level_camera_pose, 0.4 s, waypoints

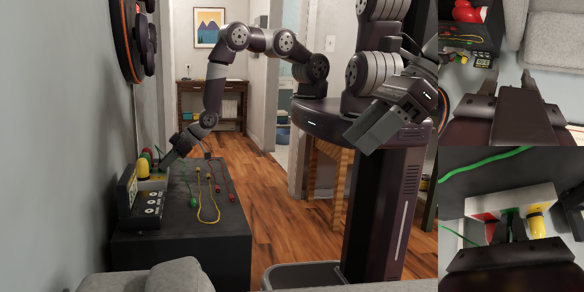R -190 351 987, -70 71 -7, 11 1 -99, 13. L 240 133 504, -64 77 5, -6 1 -100, 50. Base. Camera 414, 0 28 96, 100 0 0
R453588497430571493511501401013 L560533376436577505494501400050 B500500500

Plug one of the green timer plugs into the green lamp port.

R453588497430571493511501401027
